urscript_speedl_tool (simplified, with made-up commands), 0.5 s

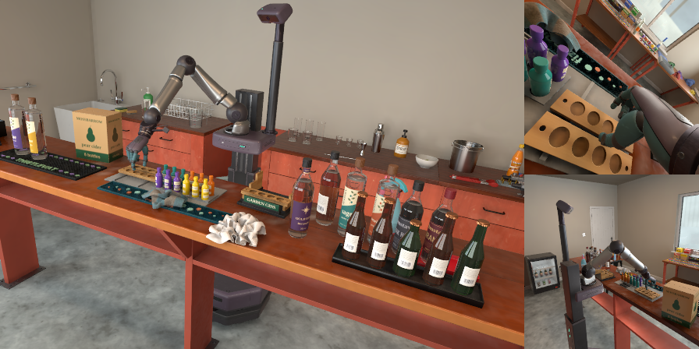R -513 611 1592, 0 100 0, -40 0 -92, 36, tips 15 12 124, 15 81 125, 6 44 74, -10 40 66, -22 39 59. Base. Camera 674, 3 35 93, 100 -9 0

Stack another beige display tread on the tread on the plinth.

speedl(in_tool([0.002, 0.004, 0.017, -0.17, 0.00, 0.00]), a=5)
rq_move(160)
set_thumb([0.000, 0.000, 0.000])
set_index([0.000, 0.000, 0.000])
set_middle([0.000, 0.000, 0.000])
set_ring([0.000, 0.000, 0.000])
set_little([0.000, 0.000, 0.000])
set_base([0.000, 0.000, 0.000])
